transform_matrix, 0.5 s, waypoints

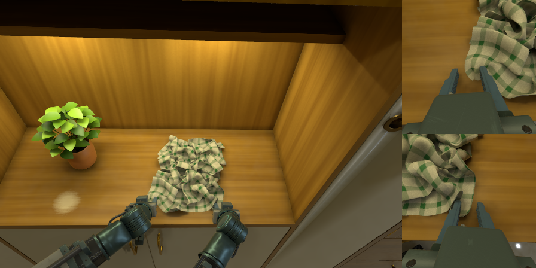R 741 39 876, 45 44 -78, 67 -74 -4, 28. L 577 237 877, 45 45 -77, 73 -68 3, 38. Camera 350 -182 1803, 48 42 -77, 69 -72 4
right matrix: 0.593 0.667 0.450 0.741 0.500 -0.744 0.444 0.039 0.631 -0.038 -0.775 0.876; gripper: 0.028
left matrix: 0.506 0.735 0.452 0.577 0.582 -0.677 0.450 0.237 0.637 0.035 -0.770 0.877; gripper: 0.038

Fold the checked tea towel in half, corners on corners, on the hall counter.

right matrix: 0.606 0.664 0.437 0.741 0.509 -0.747 0.429 0.039 0.611 -0.037 -0.791 0.873; gripper: 0.020
left matrix: 0.513 0.739 0.437 0.576 0.596 -0.673 0.438 0.237 0.618 0.035 -0.786 0.873; gripper: 0.026
